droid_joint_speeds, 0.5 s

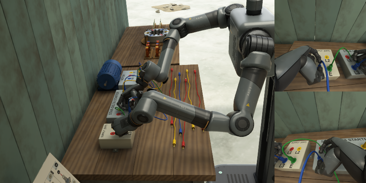R joints 76 29 -95 88 32 -38 139, 616 159 72, -1 68 -73, 96 -20 -20, 11, tips 17 27 107, 26 65 108, 6 44 75, -13 41 67. L joints 12 34 5 100 55 -71 35, 609 312 82, 3 -64 -77, -97 -21 14, 3, tips 18 -33 107, 25 -59 108, 6 -45 72, -13 -41 63. Torso joints 650. Base. Camera 360 1353 814, 15 -87 -47, -99 -12 -10

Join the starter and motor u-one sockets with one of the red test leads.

[0.00, 0.00, 0.00, 0.00, 0.00, 0.00, 0.00, 0.89, 0.000, 0.000, 0.000, 0.000, 0.000, 0.000, 0.000, 0.000, 0.000, 0.000, 0.000, 0.000, 0.01, 0.01, 0.01, -0.01, 0.01, -0.01, 0.00, 0.95, -0.001, -0.002, -0.002, -0.001, 0.002, 0.000, 0.000, 0.002, 0.002, 0.000, 0.000, 0.002, 0.001, 0.000, 0.000, 0.000]
